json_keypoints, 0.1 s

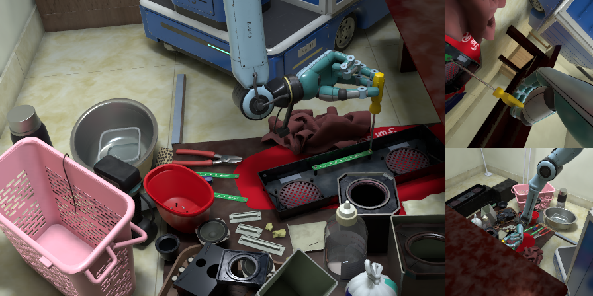R 382 593 228, -41 91 1, -91 -41 -3, 16, tips 18 38 148, 27 73 149, 9 72 148, -12 52 66, -26 49 61. Camera 1322 1164 1002, -50 -58 -65, -70 71 -10
{"arm": {"points": [430.9, 483.0, 226.1, 398.5, 600.0, 228.3, 365.3, 585.1, 227.1], "thumb": [18.2, 38.4, 147.8], "index": [27.2, 72.7, 148.8], "middle": [8.5, 72.5, 148.4], "ring": [-11.9, 51.5, 66.3], "little": [-26.2, 49.4, 61.0]}}

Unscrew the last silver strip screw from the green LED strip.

{"arm": {"points": [406.3, 474.7, 225.9, 391.7, 594.3, 227.9, 370.6, 589.8, 227.1], "thumb": [23.2, 70.5, 134.7], "index": [24.9, 55.3, 142.1], "middle": [6.8, 60.6, 142.6], "ring": [-12.1, 51.8, 66.0], "little": [-25.3, 48.6, 61.7]}}
